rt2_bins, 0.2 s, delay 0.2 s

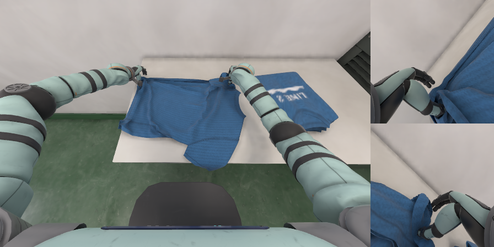R 737 -257 28, 30 -6 -95, 93 -19 30, 50, tips 12 8 105, 18 71 105, 4 71 105. L 737 239 29, 31 -6 -95, -93 20 -31, 50, tips 12 -8 104, 18 -70 105, 4 -71 105. Base. Head 0 50. Camera 156 0 512, 50 0 -86, 0 -100 0

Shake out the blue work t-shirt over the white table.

0 129 128 131 128 128 128 96 128 128 128 128 128 128 128 128 128 129 129 131 128 128 128 96 128 128 128 128 128 128 128 128 128 128 128 128 128 128
